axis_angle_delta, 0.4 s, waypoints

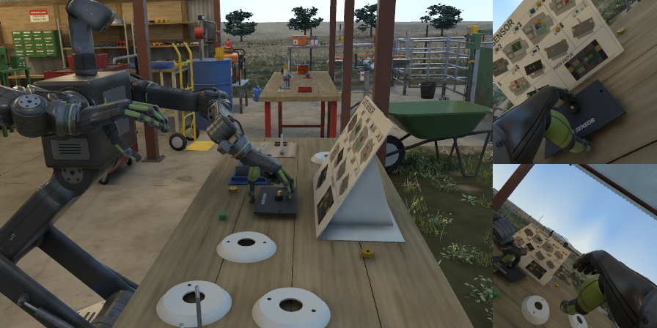R 330 -401 245, 67 19 -71, 69 18 70, 70, tips 15 5 125, 21 89 126, 4 89 125, -12 90 122, -27 91 108. L 556 -126 22, 13 -2 -99, -99 1 -13, 84, tips 15 3 124, 24 -96 125, 6 -96 125, -10 -40 66, -22 -39 59. Base. Camera 635 -1264 460, -12 95 -29, 99 12 -3

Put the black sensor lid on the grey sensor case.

right position: 0.0 0.0 0.0; rotation: 0.34 -0.92 0.19 0.2; gripper: 6.9; thumb: 0.0 0.0 0.0; index: 0.0 0.0 0.0; middle: 0.0 0.0 0.0; ring: 0.0 0.0 0.0; little: 0.0 0.0 0.0
left position: -0.2 -0.3 -0.1; rotation: 0.44 -0.54 0.72 0.7; gripper: 7.3; thumb: 0.0 -0.6 0.0; index: 0.0 0.7 0.0; middle: 0.0 0.5 0.0; ring: 0.0 0.0 0.0; little: 0.0 0.0 0.0
base: 0.0 0.0 0.0
